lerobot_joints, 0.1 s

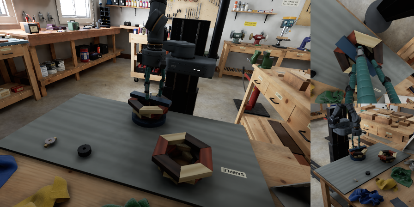R joints 78 -94 26 121 -10 39 102, 398 -63 142, 1 0 -100, -100 9 -1, 67. Torso joints 851. Base. Camera 1058 161 459, -85 -26 -47, -33 94 8
{"j1.pos": 77.6, "j2.pos": -94.2, "j3.pos": 25.6, "j4.pos": 120.7, "j5.pos": -10.2, "j6.pos": 38.7, "j7.pos": 101.8, "grip.pos": 53, "t1.pos": 850.9, "forward.pos": 0.0, "left.pos": 0.0, "turn_left.pos": 0.0}

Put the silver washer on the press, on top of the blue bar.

{"j1.pos": 78.7, "j2.pos": -90.4, "j3.pos": 22.5, "j4.pos": 121.1, "j5.pos": -11.9, "j6.pos": 41.0, "j7.pos": 90.0, "grip.pos": 53, "t1.pos": 850.8, "forward.pos": 0.0, "left.pos": 0.0, "turn_left.pos": 0.0}
